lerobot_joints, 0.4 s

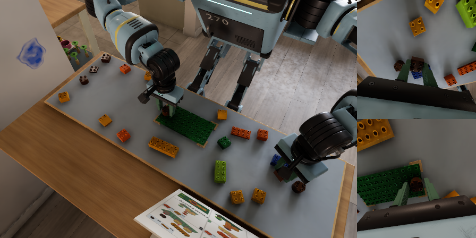R joints 129 19 -104 98 91 -77 79, 498 -42 35, 0 0 -100, 1 -100 0, 40. L joints 129 64 -99 101 90 -84 6, 523 375 66, 0 0 -100, -53 -85 -1, 30. Torso joints 264. Base. Camera 877 240 660, -49 -29 -82, -53 85 1
{"right_j1.pos": 129.2, "right_j2.pos": 18.6, "right_j3.pos": -103.9, "right_j4.pos": 98.4, "right_j5.pos": 91.4, "right_j6.pos": -77.0, "right_j7.pos": 78.8, "right_grip.pos": 36, "left_j1.pos": 129.2, "left_j2.pos": 63.7, "left_j3.pos": -98.9, "left_j4.pos": 101.4, "left_j5.pos": 90.0, "left_j6.pos": -84.1, "left_j7.pos": 5.9, "left_grip.pos": 28, "t1.pos": 263.9, "forward.pos": 0.0, "left.pos": 0.0, "turn_left.pos": 0.0}

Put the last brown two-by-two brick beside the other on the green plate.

{"right_j1.pos": 129.6, "right_j2.pos": 18.8, "right_j3.pos": -103.4, "right_j4.pos": 98.7, "right_j5.pos": 91.8, "right_j6.pos": -77.6, "right_j7.pos": 78.8, "right_grip.pos": 36, "left_j1.pos": 129.4, "left_j2.pos": 63.5, "left_j3.pos": -98.7, "left_j4.pos": 101.9, "left_j5.pos": 90.1, "left_j6.pos": -84.3, "left_j7.pos": 7.5, "left_grip.pos": 0, "t1.pos": 264.1, "forward.pos": 0.0, "left.pos": 0.0, "turn_left.pos": 0.0}
